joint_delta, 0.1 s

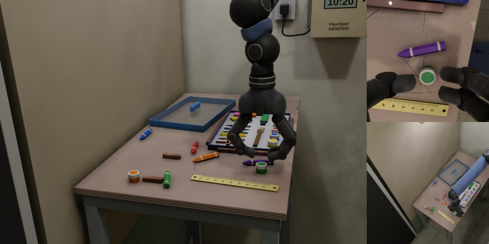R joints 84 47 -118 121 -64 -19 -21, 551 -254 41, -1 0 -100, -100 0 1, 30, tips 0 -27 159, 15 25 160, -15 25 161. Torso joints 892. Base. Camera 464 623 437, 29 -90 -32, -96 -29 -5

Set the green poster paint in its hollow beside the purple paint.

R497496502499502498503499t500500501i500500500m500500500 B500500500
